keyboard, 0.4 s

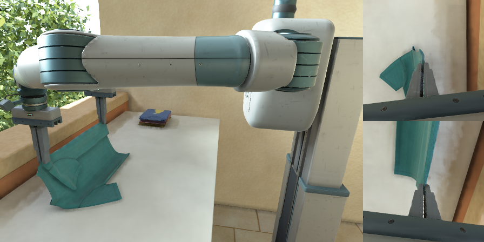R -352 370 1070, 0 100 1, -99 0 17, 3. L -418 370 688, 0 100 0, -98 0 17, 4. Base. Camera 1339, 1 32 95, 100 -3 0

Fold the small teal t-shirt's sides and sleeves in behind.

R> d18 f2 s4 L> d18 f2 s3
